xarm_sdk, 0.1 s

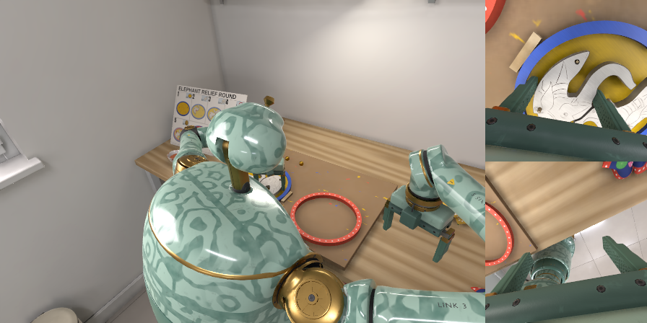R 416 -228 996, 0 0 -100, 0 -100 0, 110. L 405 290 838, 0 0 -100, -68 73 0, 86. Base. Camera -104 -430 1597, 40 71 -58, 81 -57 -13
right.set_servo_cartesian([416.3, -228.3, 995.7, -180.0, 0.1, 0.0])
right.set_gripper_position(850)
left.set_servo_cartesian([404.6, 289.6, 837.8, 179.9, -0.2, -136.8])
left.set_gripper_position(667)
base.move(0.0, 0.0, 0.0)

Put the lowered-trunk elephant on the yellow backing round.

right.set_servo_cartesian([416.5, -228.3, 995.6, -180.0, 0.0, 0.0])
left.set_servo_cartesian([405.1, 289.7, 836.8, 179.9, -0.2, -136.8])
left.set_gripper_position(782)
base.move(0.1, -0.1, 0.0)
